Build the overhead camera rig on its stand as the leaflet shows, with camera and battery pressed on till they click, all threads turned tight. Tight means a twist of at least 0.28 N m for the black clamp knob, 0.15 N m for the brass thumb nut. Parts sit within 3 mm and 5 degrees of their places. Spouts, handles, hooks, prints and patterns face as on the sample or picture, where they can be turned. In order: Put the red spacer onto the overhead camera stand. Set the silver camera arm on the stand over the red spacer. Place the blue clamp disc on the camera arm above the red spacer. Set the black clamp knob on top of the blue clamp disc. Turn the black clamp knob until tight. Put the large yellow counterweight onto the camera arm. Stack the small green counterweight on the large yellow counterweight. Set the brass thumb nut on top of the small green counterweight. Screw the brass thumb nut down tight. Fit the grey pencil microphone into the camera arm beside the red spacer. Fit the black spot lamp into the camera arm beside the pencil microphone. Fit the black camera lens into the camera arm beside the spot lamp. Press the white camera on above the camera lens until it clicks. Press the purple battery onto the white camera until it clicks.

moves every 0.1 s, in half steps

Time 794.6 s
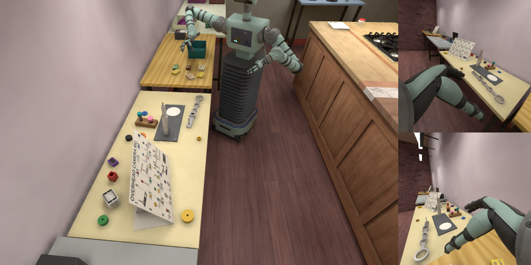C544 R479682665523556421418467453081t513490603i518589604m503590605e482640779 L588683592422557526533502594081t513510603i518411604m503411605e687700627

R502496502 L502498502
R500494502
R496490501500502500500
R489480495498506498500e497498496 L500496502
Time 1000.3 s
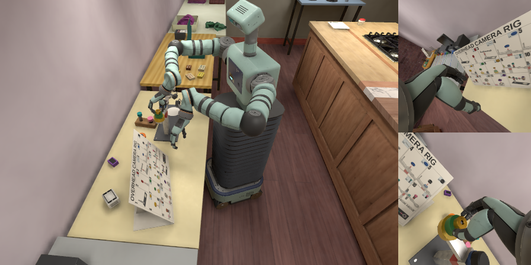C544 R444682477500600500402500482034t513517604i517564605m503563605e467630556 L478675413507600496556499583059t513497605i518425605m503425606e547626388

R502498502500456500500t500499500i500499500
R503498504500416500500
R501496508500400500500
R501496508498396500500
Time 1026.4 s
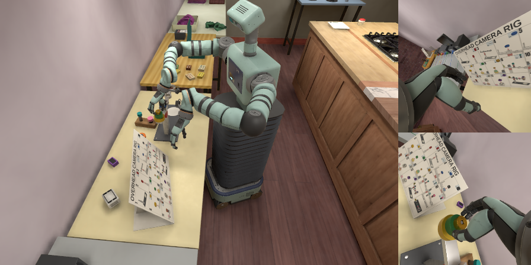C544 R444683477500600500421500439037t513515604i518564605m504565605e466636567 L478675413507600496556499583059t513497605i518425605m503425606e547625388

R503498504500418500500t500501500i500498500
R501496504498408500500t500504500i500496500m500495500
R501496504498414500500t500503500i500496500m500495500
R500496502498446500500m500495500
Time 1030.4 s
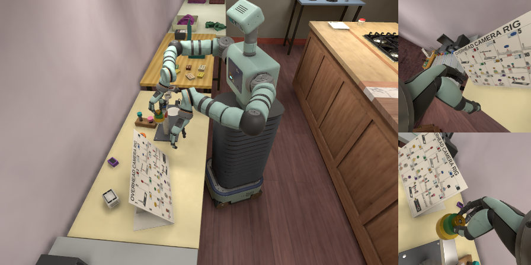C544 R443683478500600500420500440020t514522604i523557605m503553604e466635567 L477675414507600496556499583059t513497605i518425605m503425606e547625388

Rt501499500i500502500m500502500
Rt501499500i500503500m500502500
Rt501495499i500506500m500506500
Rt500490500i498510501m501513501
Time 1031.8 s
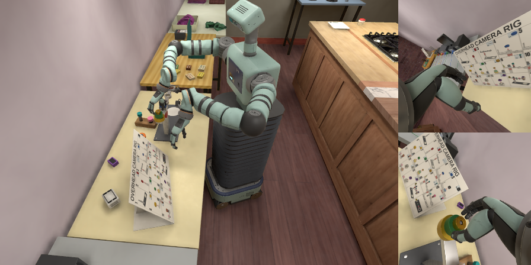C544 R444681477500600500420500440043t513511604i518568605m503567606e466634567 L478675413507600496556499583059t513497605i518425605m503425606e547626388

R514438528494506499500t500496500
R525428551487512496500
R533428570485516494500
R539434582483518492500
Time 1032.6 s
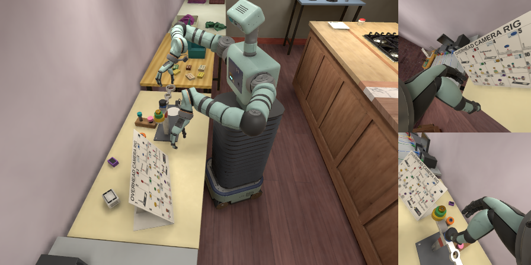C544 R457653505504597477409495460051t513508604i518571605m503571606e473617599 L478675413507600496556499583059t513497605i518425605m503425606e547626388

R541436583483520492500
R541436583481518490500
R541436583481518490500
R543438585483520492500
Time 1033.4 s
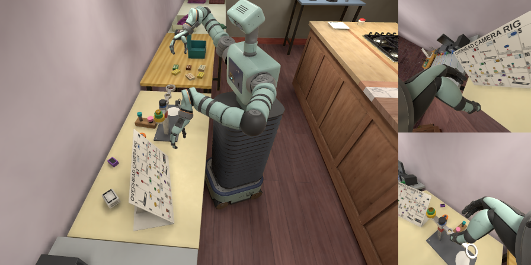C544 R474626540503586449401497489051t513508604i518571605m503571606e513608635 L478675414507600496556499583059t513497605i518425605m503425606e547626388

R532452558487514494500
R521468540491510495500
R511482519
hold
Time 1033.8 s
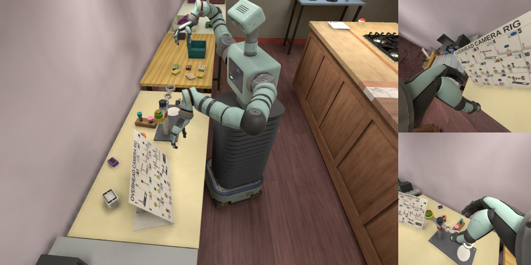C544 R479619549502582443400500497051t513508604i518571605m503571606e527609640 L478675414507600496556499583059t513497605i518425605m503425606e547626388

hold
hold
hold
hold
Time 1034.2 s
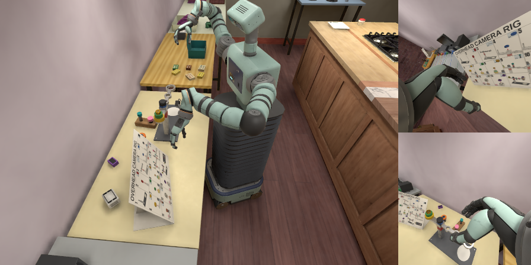C544 R479619549502582443400500497051t513508604i518571605m503571606e527609640 L478675414507600496556499583059t513497605i518425605m503425606e547626388

hold
hold
R502498500
hold
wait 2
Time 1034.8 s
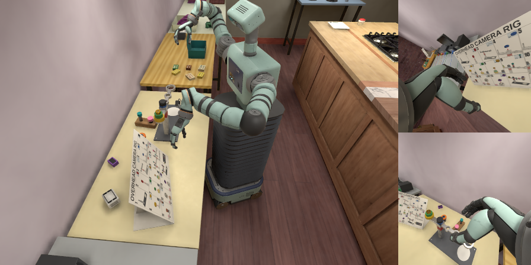C544 R479619549502582443400500497051t513508604i518571605m503571606e527609640 L478675414507600496556499583059t513497605i518425605m503425606e547626388

R502504500e500506500 L502504500e498506500
R502514500e502514498 L502514500e496512499
R500524500e504524497 L502526500e496522499
R500532500e506532497 L500534500e494532497
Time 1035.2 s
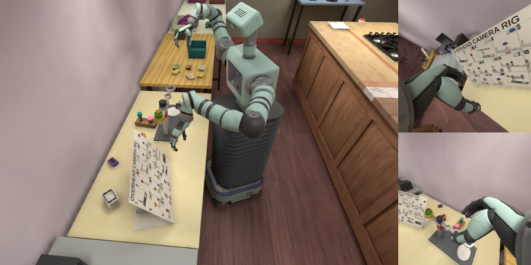C544 R479624549502582443400500497051t513508604i518571605m503571606e528612640 L478680414507600496556499583059t513497605i518425605m503425606e547628388

R500542500e512534496 L500542500e493538495
R500548500e518532496 L502548500500500498500e493540495
R502542500e515530494 L502542500e493538495
R502536500500500498500e511532494 L502536500e493536495
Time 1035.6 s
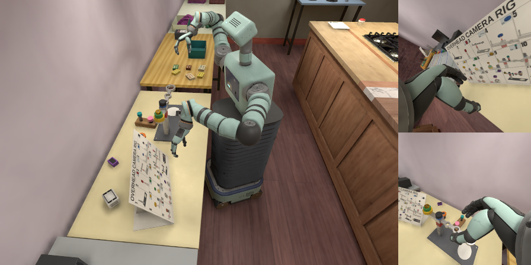C544 R478634549502582443400501497051t513508604i518571605m503571606e531619639 L477690413508600496556499583059t513497605i518425605m503425606e545637387

R502536500e511534492 L502536500e493538495
R502538500e513538492 L502538500e493540493
R502538502e513540492 L502538500e493542493
R502538502e513538492 L502540500e493542493
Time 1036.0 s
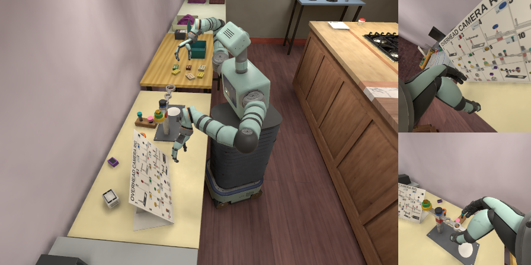C544 R478644549502582443400501497051t513508604i518571605m503571606e535628638 L477700413508600496556499583059t513497605i518425605m503425606e544646386

R502534500e511536491 L502534500e493538495
R502534500e511538491 L502534502e491538495
R502538500e511542491 L502538502e491542493
R502540502e511544491 L502538500e491542493
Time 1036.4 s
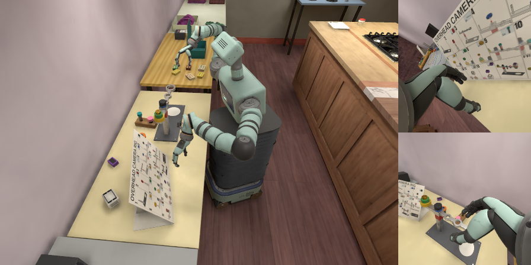C544 R478653548502582443400501497051t513508604i518571605m503571606e538636635 L477709413508600496556499583059t513497605i518425605m503425606e542655384

R502536502e509544489 L502536500e493542493
R502534502e507544489 L502532500e493542493
R504534499e507546489 L502534502e491542493
R504536499e507548489 L502536502e491542493
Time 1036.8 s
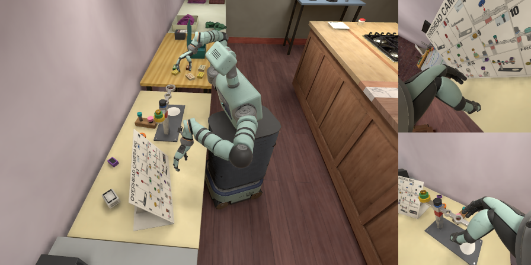C544 R478661548502582443400501497051t513508604i518571605m503571606e541647633 L477717413508600496556499583059t513497605i518425605m503425606e541664383

R504536501e505550489 L502534500e491544493
R504532501e503550490 L502530500e493542493
R504532501e497554492 L502532502e493542493
R504530501e486562498 L504530501e493542493
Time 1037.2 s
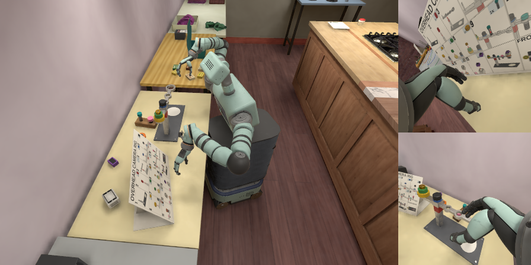C544 R478669548502582443400501497051t513508604i518571605m503571606e542659631 L477725413508600496556499583059t513497605i518425605m503425606e539673381

R506522501e474564499 L504520499e495540495
R506510503500500502500e472548504 L502510502500500502500e497528496
R506500503e481522507 L502498502e498510498
hold
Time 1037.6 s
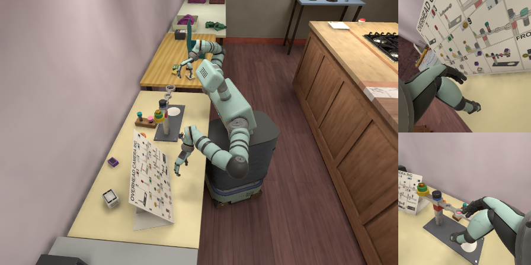C544 R479671549501582443400500498051t513508604i518571605m503571606e538669631 L477727413506600496556500583059t513497605i518425605m503425606e540678380

hold
hold
hold
R477500495500496500500e457494508 L500500500
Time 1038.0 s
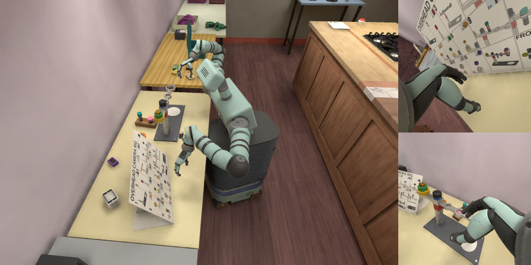C544 R478671549502582443400500497051t513508604i518571605m503571606e538669632 L478727413507600496556499583059t513497605i518425605m503425606e540678380

R452498488500492500500e423488510
R425500482500488500500e404480503
R406500476502484502500
R396498475502482502500
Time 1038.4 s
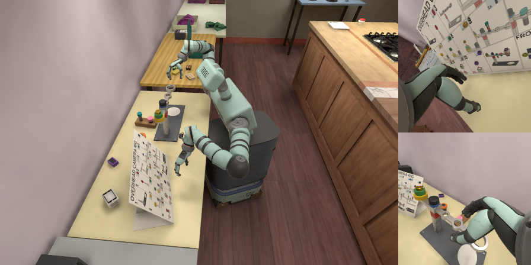C544 R461671544508583445401500486051t513508604i518571605m503571606e517666632 L478727413507600496556499583059t513497605i518425605m503425606e540678380

R394498474502482502500
R396498473501482504500
R394500476501482504500e339570457
R394508476502482502500
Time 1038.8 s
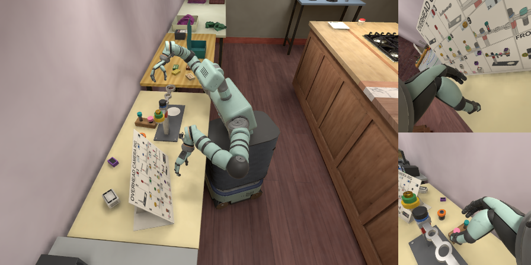C544 R437672539516584448404500472051t513508604i518571605m503571606e483675626 L478727414507600496556499583059t513497605i518425605m503425606e540678380

R399520471502482502500
R408542474503480504500
R417562479503480504500
R431578483503482504500
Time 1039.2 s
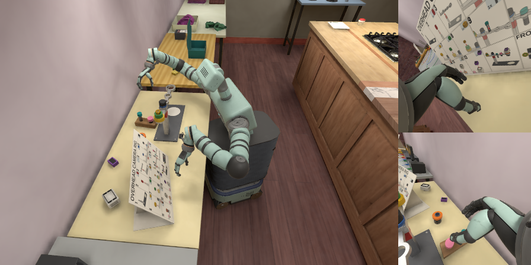C544 R417683533523585452410500457051t513508604i518571605m503571606e465686616 L478727413507600496556499583059t513497605i518425605m503425606e540678380

R442588486503482504500
R448592489502482502500
R450594488502482502500
R452594486502482502500
